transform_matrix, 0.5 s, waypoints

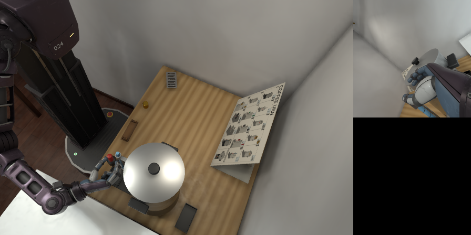R 467 -232 351, -19 98 0, 98 19 -3, 28, tips 12 19 105, 20 59 106, 5 60 105, -9 34 52, -18 33 47. Base. Camera 748 -350 1152, -21 42 -88, 85 53 5
matrix: 0.029 0.982 -0.189 0.467 0.003 0.189 0.982 -0.232 1.000 -0.029 0.002 0.351; gripper: 0.028; thumb: 0.012 0.019 0.105; index: 0.020 0.059 0.106; middle: 0.005 0.060 0.105; ring: -0.009 0.034 0.052; little: -0.018 0.033 0.047
base: 0.000 0.000 0.000

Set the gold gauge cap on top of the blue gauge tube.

matrix: 0.029 0.982 -0.189 0.470 0.002 0.189 0.982 -0.244 1.000 -0.029 0.003 0.359; index: 0.020 0.060 0.106; middle: 0.006 0.059 0.105; ring: -0.008 0.033 0.055; little: -0.017 0.033 0.049
